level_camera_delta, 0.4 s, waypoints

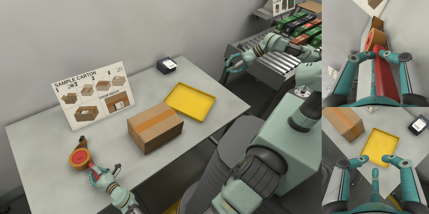R 426 666 912, -64 77 7, 48 32 82, 36, tips 0 -26 147, 22 13 147, -22 13 147. L -272 958 433, -71 25 66, 68 49 55, 13, tips 0 18 144, 6 -3 143, -15 -10 145. Base. Camera 1015, 4 74 67, 100 -6 0

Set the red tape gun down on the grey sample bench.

R501500500500500500501t500500500i500500500m500500500 L501518500499499500503t500502500i501499500m497500501 B500500500
